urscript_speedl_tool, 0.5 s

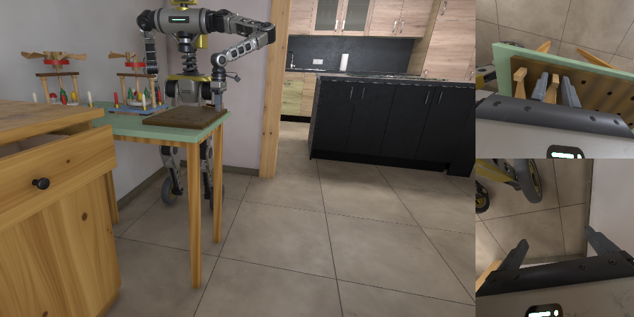R -546 562 1854, 6 100 6, -99 5 16, 110. L -82 214 1220, 0 100 0, -22 0 -97, 27. Base. Camera 1032, 1 36 93, 100 -4 0

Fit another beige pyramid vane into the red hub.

speedl(in_tool([0.000, 0.000, 0.000, 0.00, 0.00, 0.00]), a=5) # right
rq_move(0) # right
speedl(in_tool([0.000, 0.000, 0.000, 0.00, 0.00, -0.01]), a=5) # left
rq_move(254) # left
set_base([0.000, 0.000, 0.000])
